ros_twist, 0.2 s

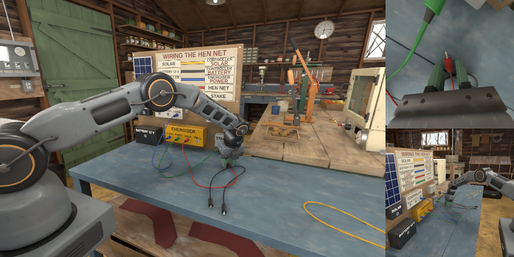R 618 -284 19, 25 21 -95, 66 -75 1, 27. Base. Camera -89 -457 375, 87 41 -28, 43 -90 -1

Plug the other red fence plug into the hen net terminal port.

twist: {linear: {x: 0.004, y: 0.007, z: 0.000}, angular: {x: 0.00, y: 0.00, z: 0.00}}
gripper: {position: 0.027}
cmd_vel: {linear: {x: 0.000, y: 0.000}, angular: {z: 0.00}}
